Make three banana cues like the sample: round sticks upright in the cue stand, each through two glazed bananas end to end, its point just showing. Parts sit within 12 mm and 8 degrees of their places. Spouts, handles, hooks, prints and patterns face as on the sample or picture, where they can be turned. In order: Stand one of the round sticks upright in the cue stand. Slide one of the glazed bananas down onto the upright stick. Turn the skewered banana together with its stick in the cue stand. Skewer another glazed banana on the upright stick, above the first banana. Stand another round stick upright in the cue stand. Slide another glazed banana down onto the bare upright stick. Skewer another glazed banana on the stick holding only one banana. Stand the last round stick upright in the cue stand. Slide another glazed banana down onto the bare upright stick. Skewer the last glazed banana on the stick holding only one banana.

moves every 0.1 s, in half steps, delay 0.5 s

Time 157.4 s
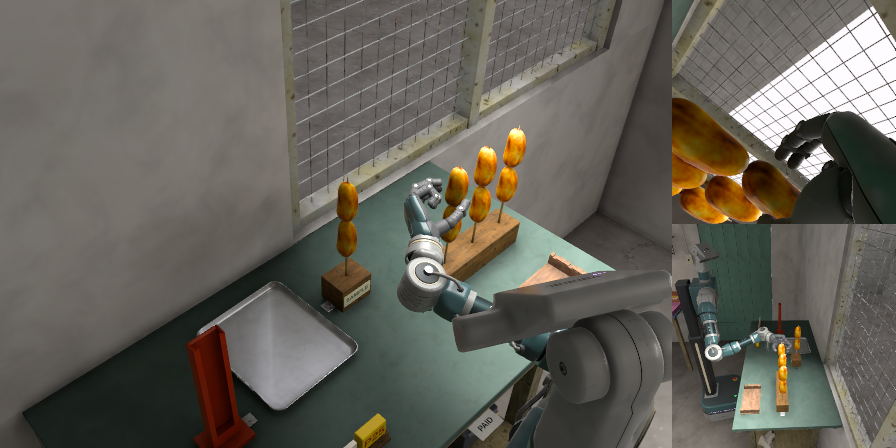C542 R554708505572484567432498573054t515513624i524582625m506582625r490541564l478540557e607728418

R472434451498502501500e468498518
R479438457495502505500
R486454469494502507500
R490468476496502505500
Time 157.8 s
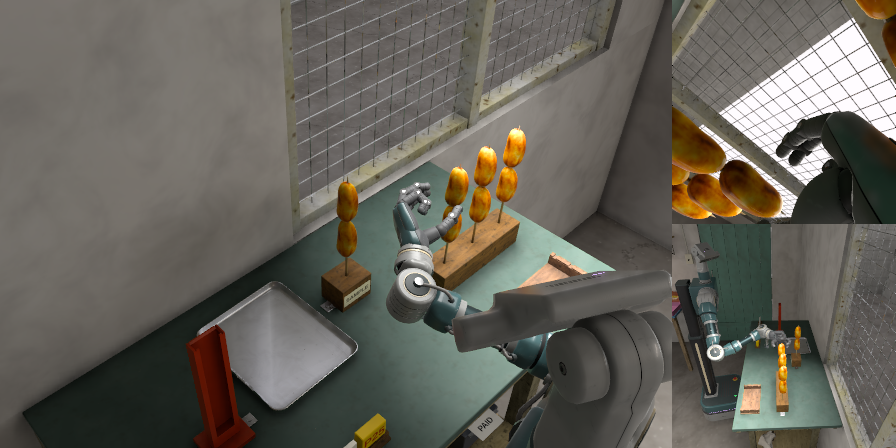C542 R548706498571480567431498572059t515510624i524584625m506584625r490541566l479539559e604730417

R495484486
R498492493499500502500
hold
hold
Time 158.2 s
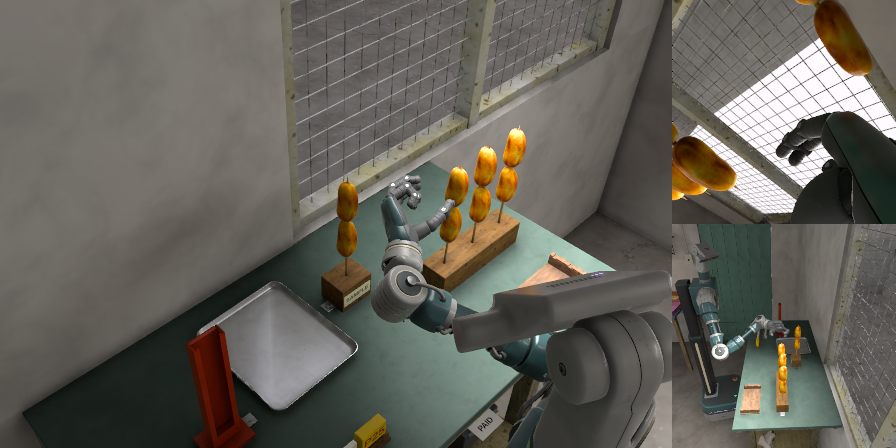C542 R542694489571481567431498573059t515510624i524584625m506584625r490541566l478539560e597730420

hold
hold
hold
hold
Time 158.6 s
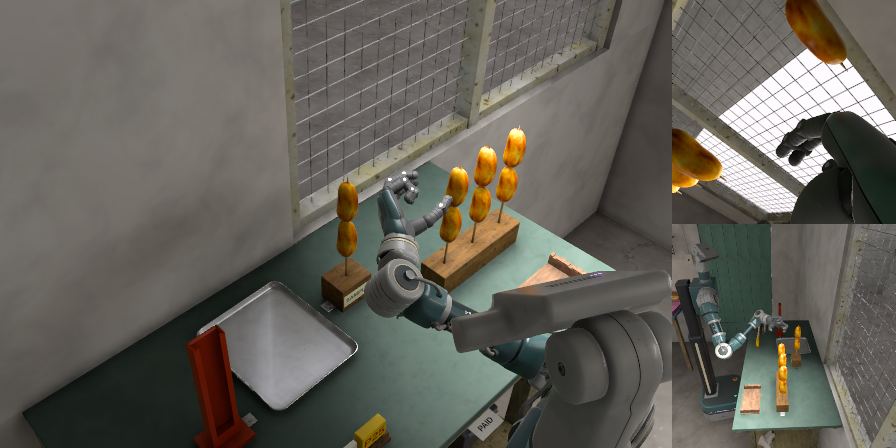C542 R541690486572484567432498573059t515510624i524584625m506584625r490541566l478539560e593731421

hold
hold
hold
hold
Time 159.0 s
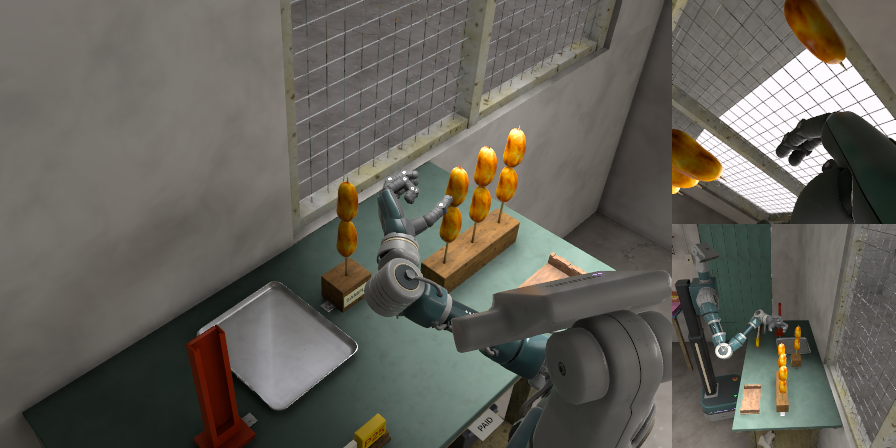C542 R541690486572485567432498573059t515510624i524584625m506584625r490541566l478539560e593731421

hold
hold
hold
hold
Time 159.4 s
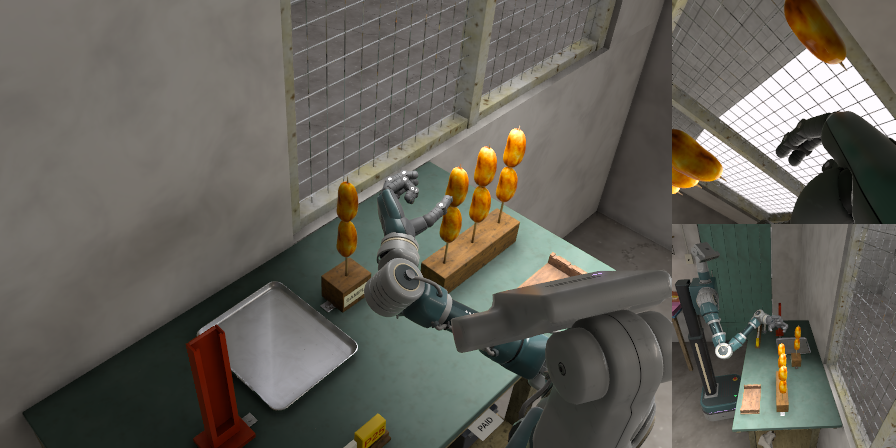C542 R541690486572485567432498573059t515510624i524584625m506584625r490541566l478539560e593731421

done
